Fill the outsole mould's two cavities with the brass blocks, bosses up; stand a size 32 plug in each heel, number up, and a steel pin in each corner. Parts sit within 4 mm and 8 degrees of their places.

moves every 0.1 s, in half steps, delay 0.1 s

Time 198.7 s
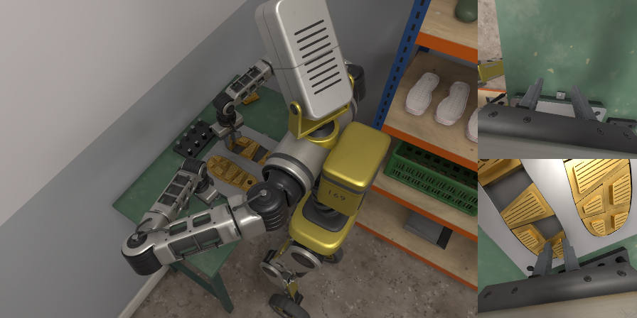C556 R469783455500600500424500434020e526713497 L451775385500600500423500564050e432700319

R500504500
R500508500
R500512500
R500514500
R501514502
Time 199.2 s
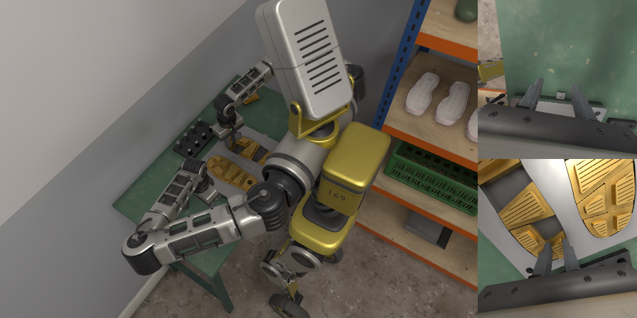C556 R469785455500600500425500434020e526713497 L451775385500600500423500564050e432700319

R499512503
hold
hold
R500502500500500500510
R500502500500500500505
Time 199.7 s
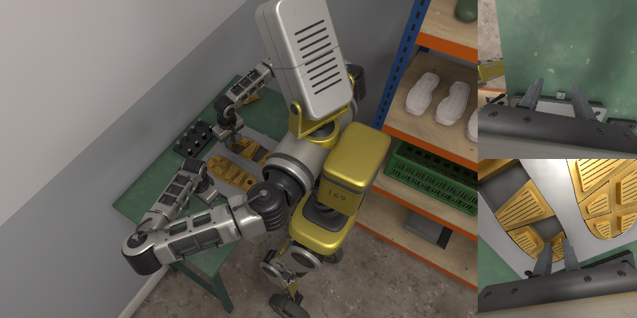C556 R469787455500600500425500434022e526715496 L451775385500600500423500564050e432700319

R500500500
R500486500
R499472503
R498474518500498500500
R495486540500492500507
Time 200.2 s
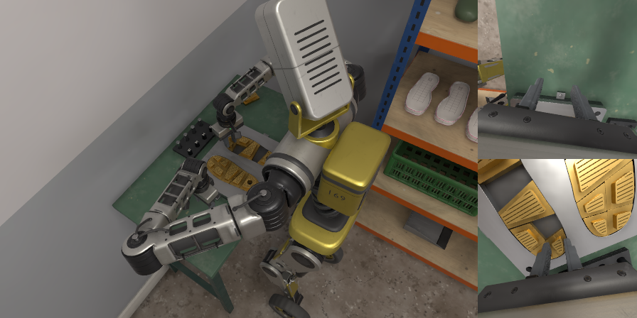C556 R469783455499600500425500434025e526713497 L451775385500600500423500564050e432700319

R491496573500484500500
R487498604500478500507e528482520
R485500623500474500500e528478520
R483500630500472500507
R484500634500472500500
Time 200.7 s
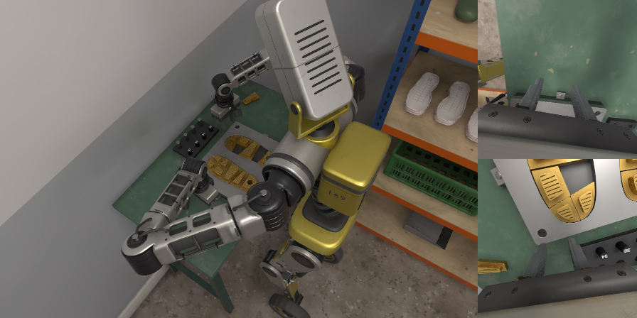C556 R466782480500600500438500422046e532709501 L451775385500600500423500564050e432700319

R484498634500472500500
R486500627502474499500
R486504615503476501500
R488516584503480501500
R493528553502486499500
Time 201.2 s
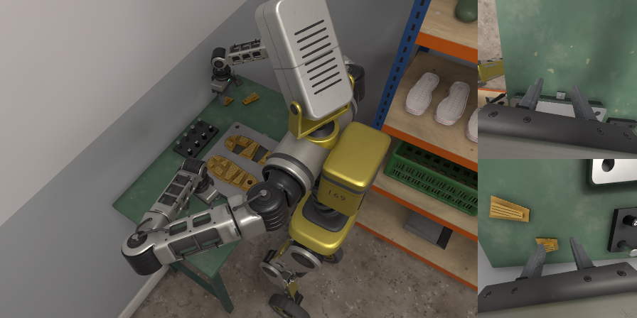C556 R463783513500600500457500410045e532708502 L451775385500600500423500564050e432700319

R496522525
hold
hold
hold
R499514498500500500497
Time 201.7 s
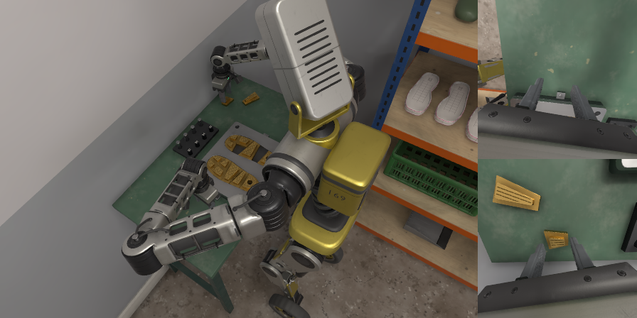C556 R462786518500600500461500408045e528711499 L451775385500600500423500564050e432700319

R499526498500500500492
R499526498
R500518500
hold
hold
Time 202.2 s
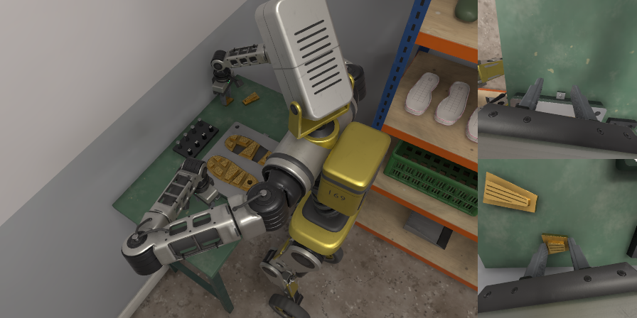C556 R462791518500600500461500408037e527713498 L451775385500600500423500564050e432700319

hold
R500500500500500500485
hold
hold
hold
R500492500
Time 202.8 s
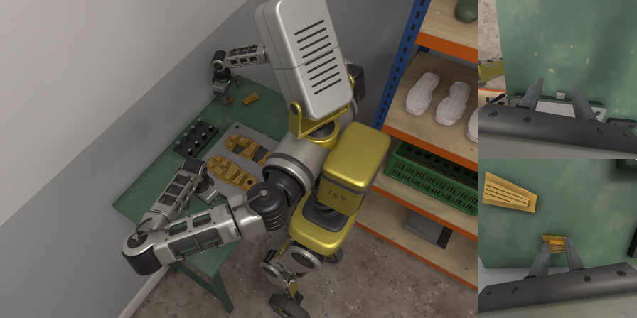C556 R462791518500600500461500408028e527713498 L451775385500600500423500564050e432700319

R500478500e504484507
R502456493e514470516
R504440475
R512442447
R518462416500502500500
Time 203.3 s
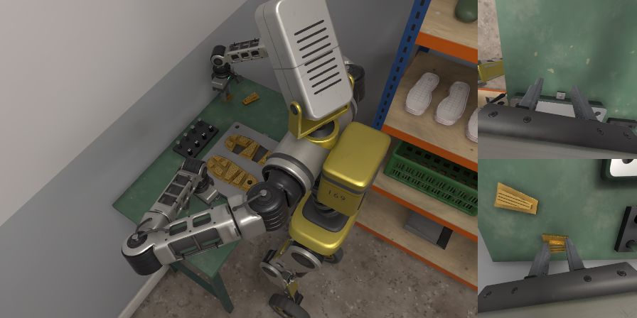C556 R463782514500600500461500408028e530708501 L451775385500600500423500564050e432700319

R524484390
R526496377
R526500373498502501500
R528500372e495502498
R529500374499502498500e480500492
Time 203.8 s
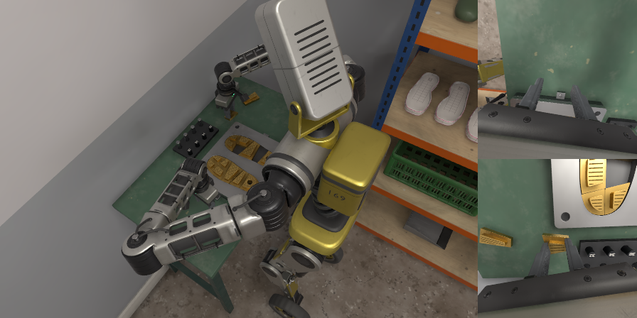C556 R469778484499600501459500409028e537707504 L451775385500600500423500564050e432700319

R526500373499502498500
R525500382
R522500397
R517508427
R509522459
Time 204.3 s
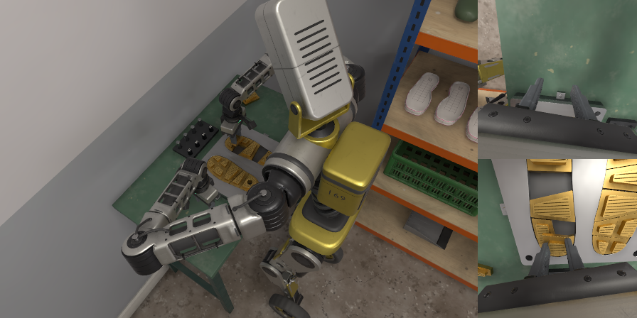C556 R475779454500600501459500409028e530709500 L451775385500600500423500564050e432700319

R502526482
R500516494 L500500500
R500502500500502500500
hold
hold
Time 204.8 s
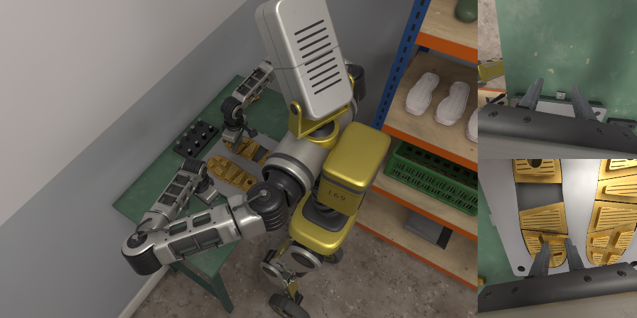C556 R476783450500600500458500409028e527712498 L451775385500600500423500564050e432700319

R500504500
R500508500
R502512499
R503514501
R501514502
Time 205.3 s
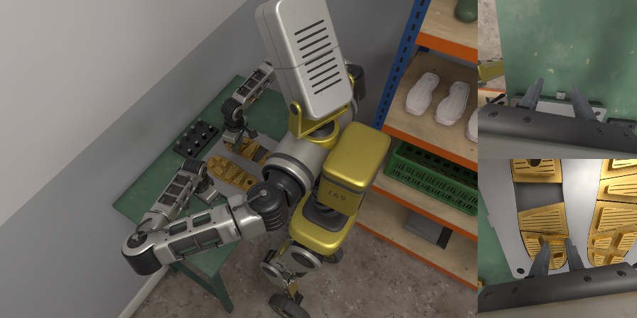C556 R476785450500600500458500409028e527713498 L451775385500600500423500564050e432700319

R498510501
R500506500
hold
hold
R500502500500500500510
R500502500500500500505
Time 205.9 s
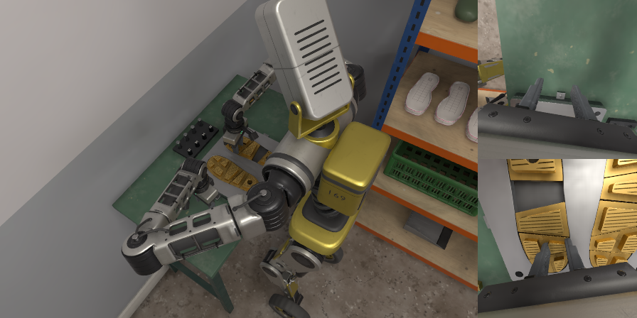C556 R476787450500600500458500409028e528714498 L451775385500600500423500564050e432700319

hold
hold
R500492500
R500476500
R500472506500502500500
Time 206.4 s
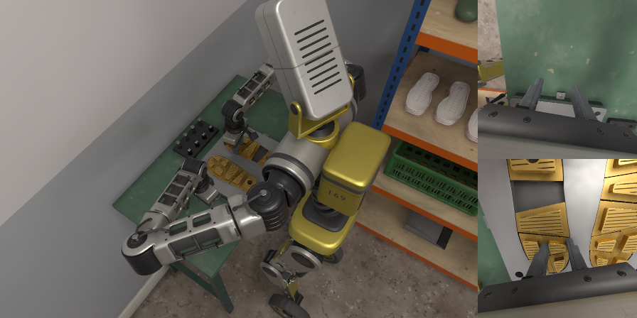C556 R476786450500600500458500409033e528714498 L451775385500600500423500564050e432700319

R503480520500506500500
R507492546500512500513e528482520
R511496575500520500500
R515500600500526500523
R519500618500530500500
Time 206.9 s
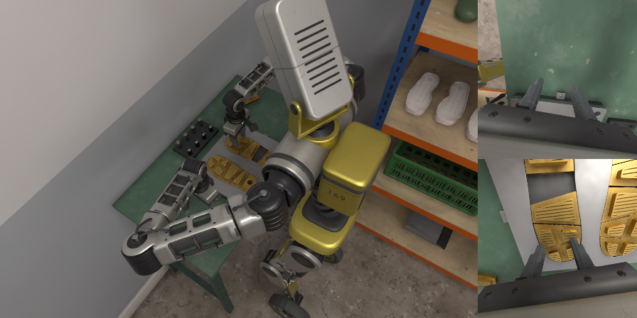C556 R477782460500600500450500413046e534710502 L451775385500600500423500564050e432700319

R520500626500534500514
R518500629500534500500
R518502629500534500500e549484513
R518500629500534500500e539484510
R518500623500532500500e530488507
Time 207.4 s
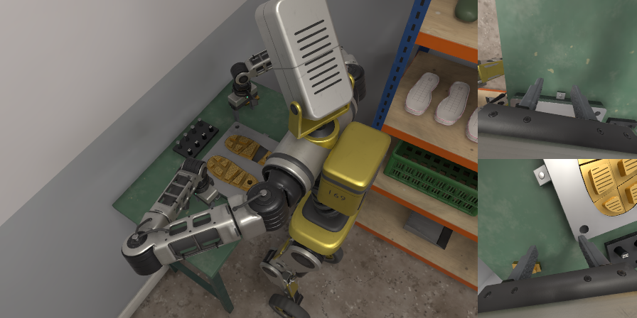C556 R483782493500600500426500432074e551707507 L451775385500600500423500564050e432700319

R516500611502530499500
R514508586502524499500
R511522557500516500500
R505526532
R500514513503502501500
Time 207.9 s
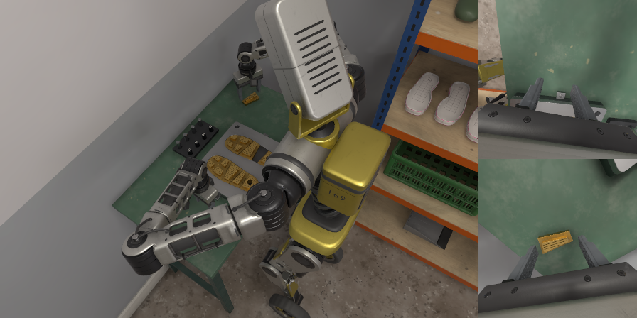C556 R487784519500600499412500452074e555706508 L451775385500600500423500564050e432700319

hold
hold
R499500498500500500500
hold
hold
R497500499
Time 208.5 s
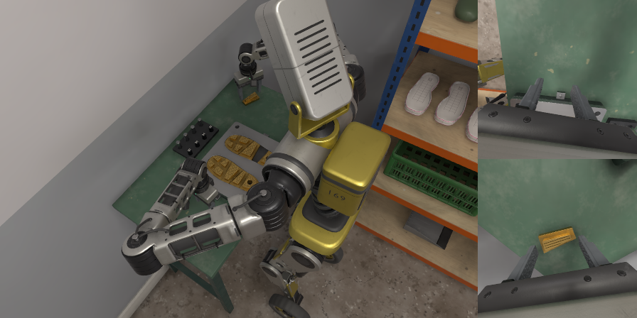C556 R487786520500600500412500453074e555707508 L451775385500600500423500564050e432700319

hold
hold
hold
R500514500500500500497
R501526502
R501526502500500500495
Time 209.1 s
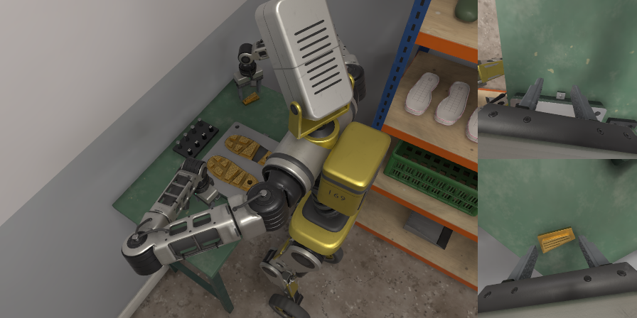C556 R487787520500600500412500453071e554707508 L451775385500600500423500564050e432700319

R500518500
R502510499
hold
hold
hold
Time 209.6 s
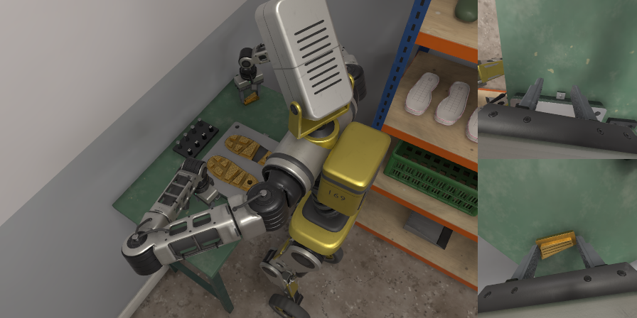C556 R487791520500600500412500453066e553709507 L451775385500600500423500564050e432700319

hold
hold
R501498502
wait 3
R500500500500500500482
hold
hold
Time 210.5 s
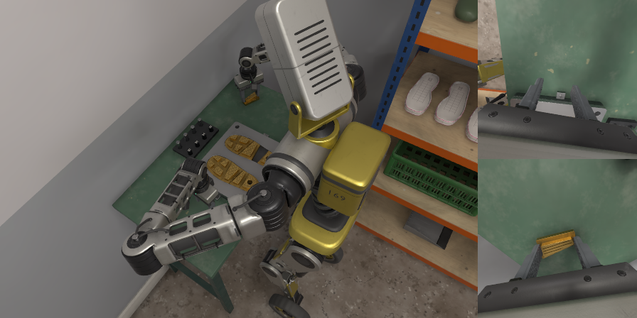C556 R487791520500600500412500453055e553709507 L451775385500600500423500564050e432700319

hold
R500492500 L499500503499498498495
R500478500 L497502510499492498500
R499456496 L491504524500484500495e492498526
R501440485500498500500 L488504538500472500500
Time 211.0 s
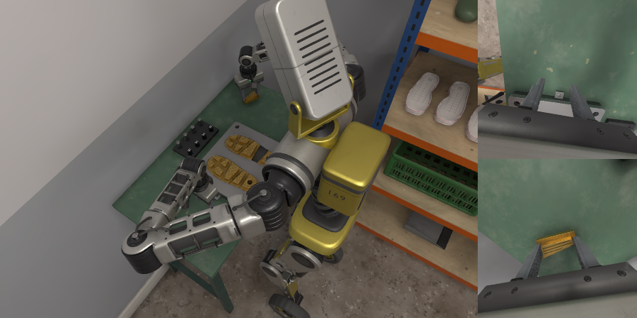C556 R487788520500600500412500453056e554709508 L450775387501600500420501561040e432701319

R502442463500494500500 L480506553500460500495
R507462441499492498500 L475508570501448502500
R510482416499488498500 L470510584501438502500
R515494394500486500500e509496501 L466510594500430500500
R516498378500484500500e500500500 L465512596500426500500
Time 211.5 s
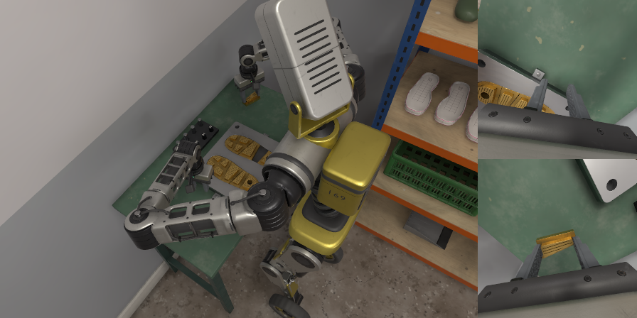C556 R489778505500600501415500447056e558704509 L444777405500600499402500519035e429703335

R516498372498482501500e487504498 L466512598503426501500
R515500370498482501500e475510496 L465508601503426501500
R515500370498482501500e464514493 L465506601501426502500
R518500372500484500500e452520489 L465504596501430502500
R516498374500484500500e440522485 L467502589501434502500
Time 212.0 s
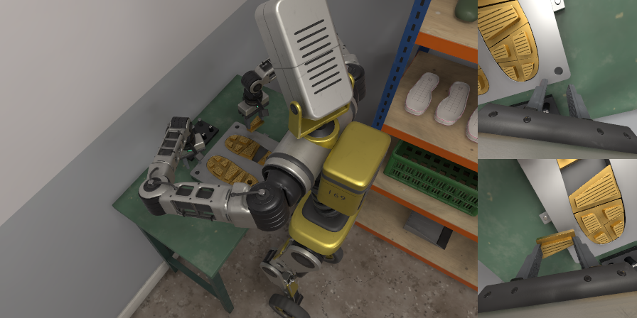C556 R493778471499600501425500434056e554706508 L435780432500600499412500452035e432708359

R514498385498484501500 L471498575503442501500
R512498405497486499500 L474498562503454501500
R510508429499490498500 L481506544501466502500
R505522454500494500500 L489516529501478502500
R504526473 L493518515501490502500
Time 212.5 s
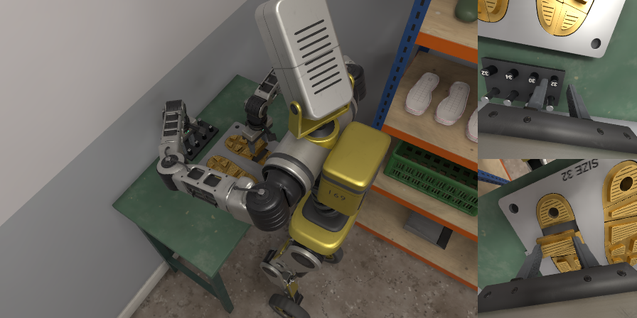C556 R496780446499600501433500425056e539712503 L429780448501600499441500419035e441710378

L496508506501496502500
R499502498 L498502501
hold
hold
R501502502500498500500 L500506500500500500497
R501506502 L500514500502498499500
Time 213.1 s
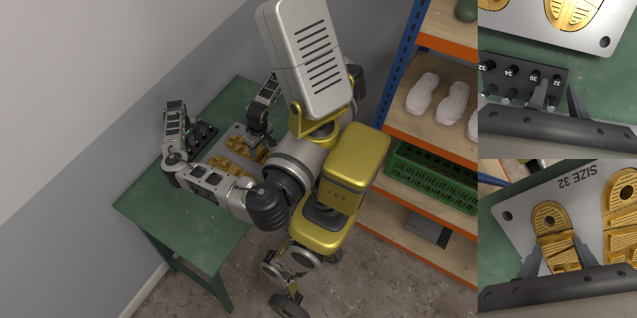C556 R496783443499600500434500425056e537715502 L429782450500600500444500417035e443712381

R498510501 L500518500
R497512499 L500518500500500500495
R500514500 L501516502
R500512500 L501512502
R500506500
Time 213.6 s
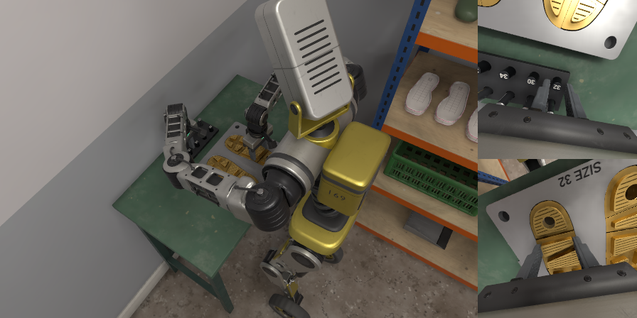C556 R496786444499600500434500425056e537717501 L428787450500600500444500417027e444714382

hold
hold
R500502500500500500510 L500500500500500500485
R500502500500500500505
hold
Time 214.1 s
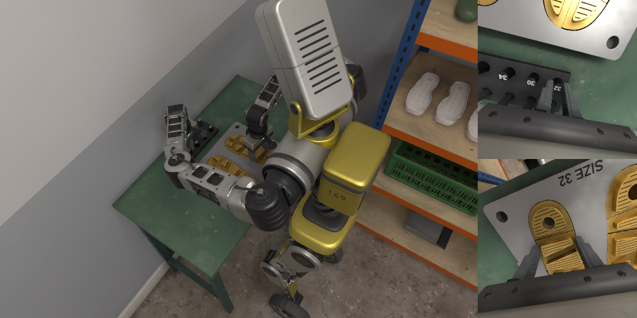C556 R496787444499600500434500425066e537717501 L429787450500600500444500417017e444714382

hold
hold
hold
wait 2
R500492500 L499492498
R500476500 L499478498
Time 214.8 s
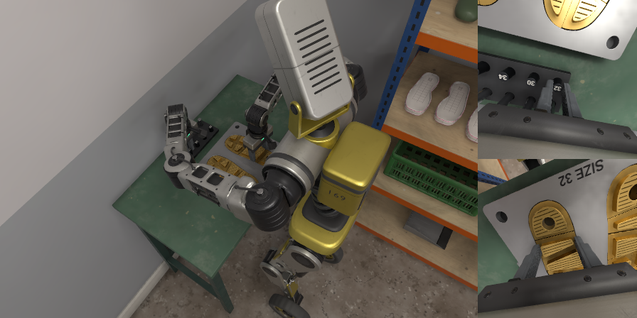C556 R496787444499600500434500425061e537717501 L429787450500600500444500417017e444714382

R498466505 L504458494e482472483
R491466516500498500500 L514440480
R479476532500498500491 L531442460
R467490551500498500500e513474513 L551458434
R452498571500496500487 L569478417
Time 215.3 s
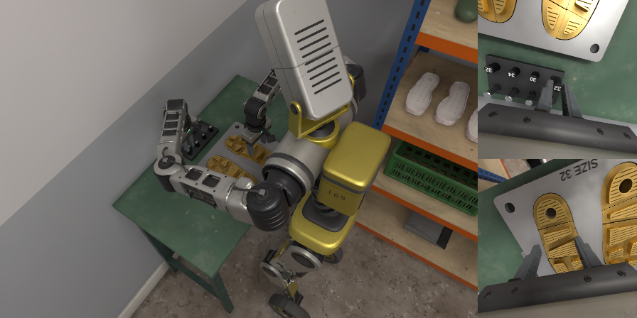C556 R494780447499600500435500424056e538713503 L432776446500600500444500417017e438708375

R436500585500494500500 L583492408
R420500587500494500492 L593500413e482500434
R407500580500494500500 L601502423e489498455
R398500566500492500500 L609502435
R392500549500492500500 L615502446
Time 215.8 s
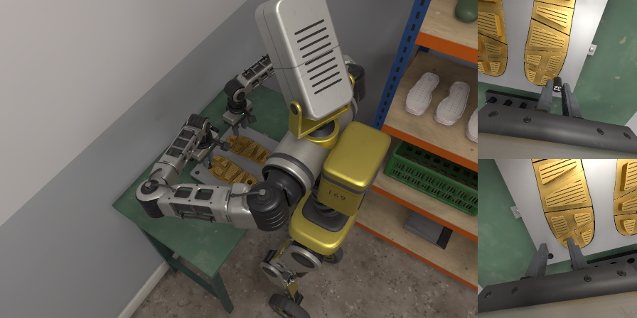C556 R475780468500600500439500421035e537709503 L454773424499600501444500417017e431707356

R395498534502494499500 L617500458
R408498523502496499500e431496458 L614500468
R431506515501496502500e445498464 L594510479
R456518507 L565524486
R477520501 L536528494
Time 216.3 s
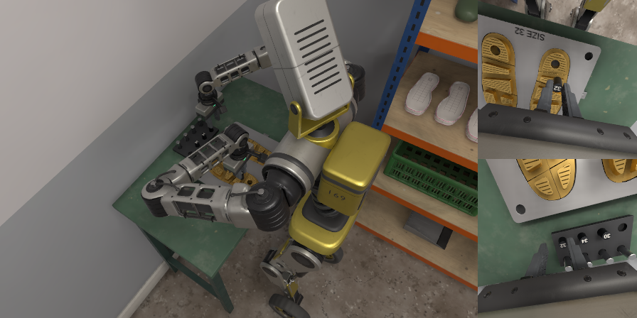C556 R451780478500600499443500418035e519709494 L482774413500600500444500417017e433712360

R489510499 L514514497
hold
R500500500
hold
R500504500502500499497 L500502500
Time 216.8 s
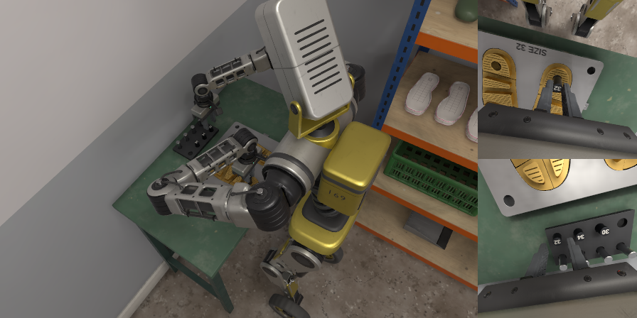C556 R448782478500600500443500418035e516710491 L487777412500600500444500417017e435715362

R500510500502498499500 L500506500
R500516500 L500512500
R500520500 L501518502
R500518500 L500520500
R502514499500500500493 L500520500
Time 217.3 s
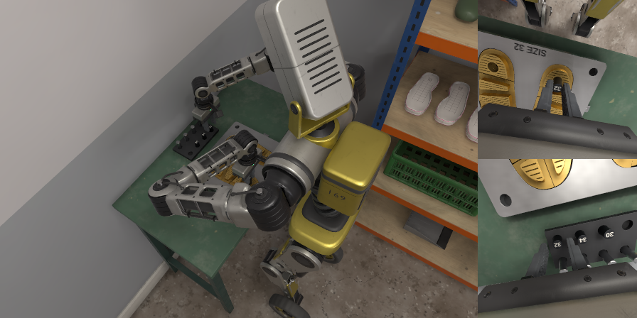C556 R448786478500600500444500417032e516712491 L487780412500600500444500417017e435716362

R500508500 L500518500
R500504500 L500514500
L500508500
hold
hold
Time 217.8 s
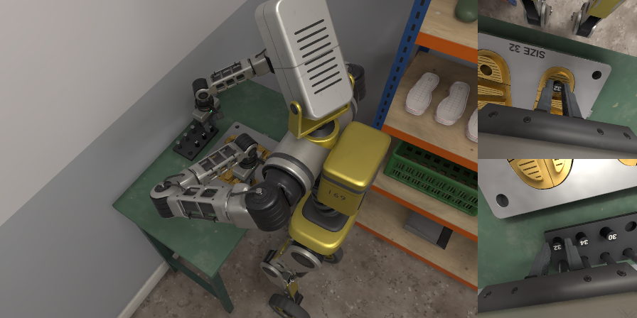C556 R448787478500600500444500417027e516713490 L487784412500600500444500417017e436719362

R500500500500500500485 L500502500500500500510
L500502500500500500508
hold
hold
R500496500 L500496500
R500484500 L500484500
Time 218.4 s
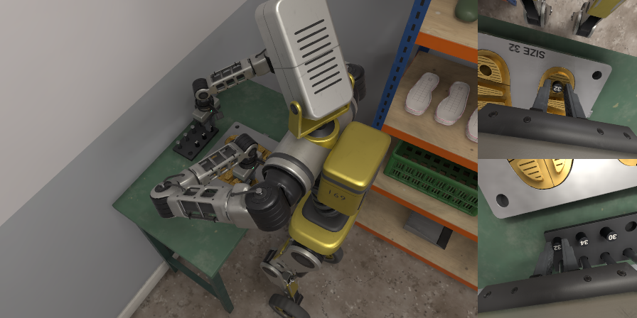C556 R448787478500600500444500417017e516713490 L487784412500600500444500417025e436719362

R502468499 L498472501e492480503
R509450501 L490474501500502500500
R520438502 L475486502501504502503
R539448504 L451496504503506503500
R560470503 L425498509504510505500
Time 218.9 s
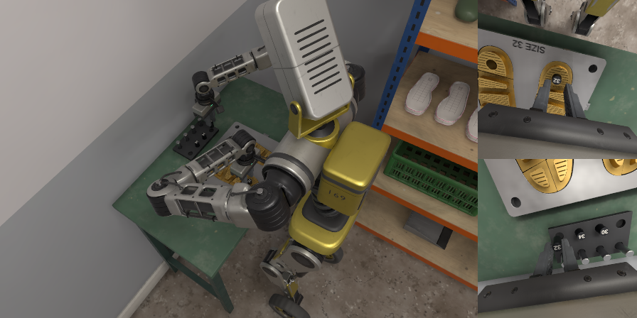C556 R450778478500600501444500417017e519708494 L485779412499600500443500418028e435715361

R581486502e565482543 L401500515505514509500
R597496499 L388500523507516508505
R608500489 L384500533507518508500
R610502475 L388498544510518509500e493474492
R602502459 L400498559510518509500
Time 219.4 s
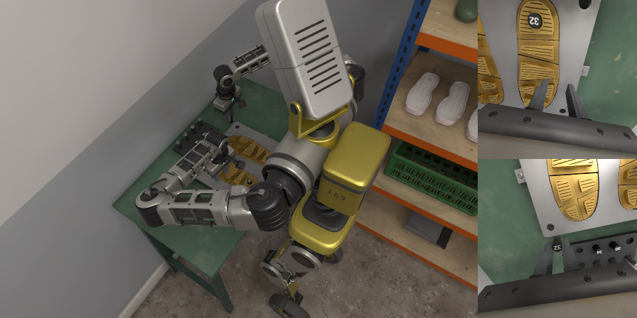C556 R472773477499600501444500417017e537704505 L459779417494600506433500426033e431709351

R595502443 L407498574510518509500
R581500422 L417500592510518509500
R570500408e497508497 L426500605510518509500
R557502400 L436500617510518509500
R544500400 L444498622511518507500
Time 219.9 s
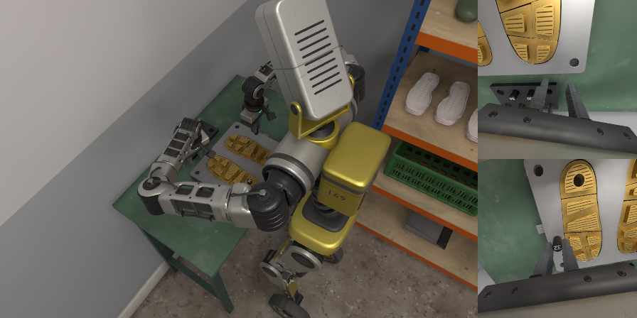C556 R495773460500600501444501417017e548706507 L435779439488598516421500438033e432707361

R536500412499502498500 L458500612508516506500
R526504428 L469500595508512506500
R517516450 L481500568506508504500
R509528470 L489502542503504503500
R504522486 L496502520503502501500
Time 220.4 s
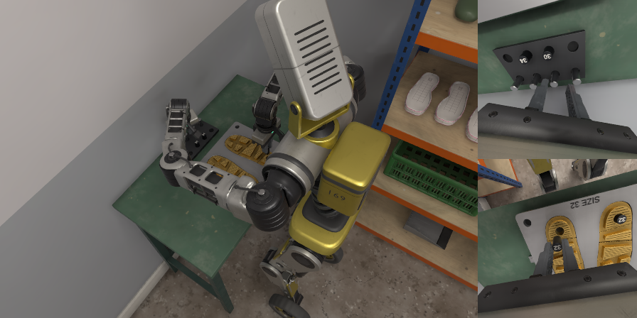C556 R504775439500600501443501418017e537713502 L424779465486596524414500448033e443710382

hold
hold
hold
R500504500 L501514502501500502497
R500510500 L501528502501500502493
